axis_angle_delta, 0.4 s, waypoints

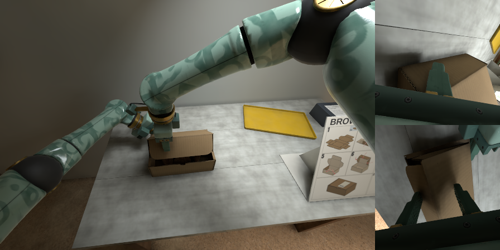R 482 31 166, 12 1 -99, 99 0 12, 60. L 598 60 47, -3 -70 -72, 3 -72 70, 0. Base. Head -6 46. Camera 161 -8 559, 69 -7 -72, -10 -100 0

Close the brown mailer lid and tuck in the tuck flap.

right position: 0.2 0.0 -2.0; rotation: -0.09 -0.98 0.15 4.6; gripper: 5.7
left position: -0.1 0.0 -0.1; rotation: 0.32 0.73 -0.61 0.3
base: 0.0 0.0 0.0
